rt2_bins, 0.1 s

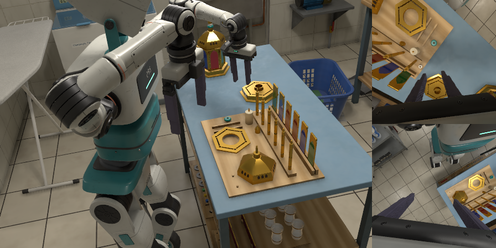R 320 -220 402, 0 0 -100, 32 95 0, 128. L 406 394 157, 5 9 -99, -91 40 -1, 48. Base. Camera 534 -1049 982, -21 79 -58, 98 19 -10

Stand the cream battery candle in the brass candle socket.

0 128 128 128 128 128 128 0 134 113 135 125 129 128 159 128 128 128
